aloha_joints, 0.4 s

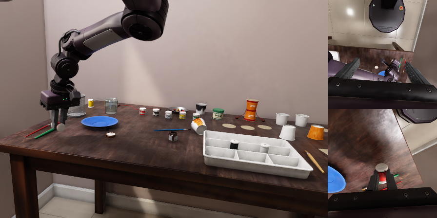R joints 58 8 -88 70 -59 -26 77, 473 77 58, 12 23 -97, -89 46 0, 15. L joints 158 6 -115 121 -35 49 -145, 303 -36 431, 0 0 -100, 0 100 0, 110. Torso joints 804. Camera -201 -389 317, 96 16 -24, 18 -98 7
[2.753, 0.101, -2.010, 2.111, -0.619, 0.847, -2.537, 1.00, 1.015, 0.142, -1.531, 1.213, -1.024, -0.456, 1.341, 0.14, 0.804]

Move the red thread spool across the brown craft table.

[2.752, 0.101, -2.010, 2.112, -0.619, 0.846, -2.536, 1.00, 1.093, 0.387, -1.572, 1.354, -1.039, -0.260, 1.030, 0.01, 0.804]
